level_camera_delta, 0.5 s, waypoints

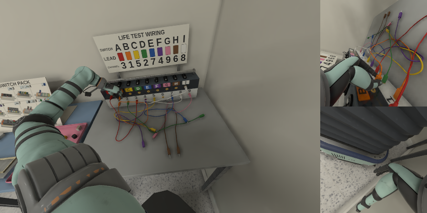R 220 963 -293, 19 88 -44, -23 47 85, 81, tips 13 -10 103, 18 89 104, 3 90 105. L -289 388 518, 3 96 28, -99 0 10, 3, tips 13 -27 104, 14 -47 106, 6 -38 52. Base. Head 41 37. Camera 1346, -7 68 73, 100 10 0

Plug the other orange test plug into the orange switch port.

R500500500t500500500i500500500m500500500 L499500506500500500498t500490497i502512496m500500500 B500500500
